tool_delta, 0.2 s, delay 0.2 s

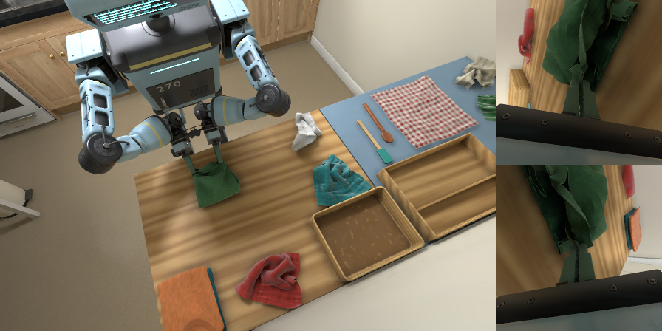R -274 854 441, 36 58 -73, 12 -81 -58, 3. L -163 855 486, 24 58 -78, -30 81 50, 4. Base. Camera 1704, -4 88 47, 100 5 0

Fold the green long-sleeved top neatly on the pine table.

R498490507497500500497 L498511506503500500502 B500500500
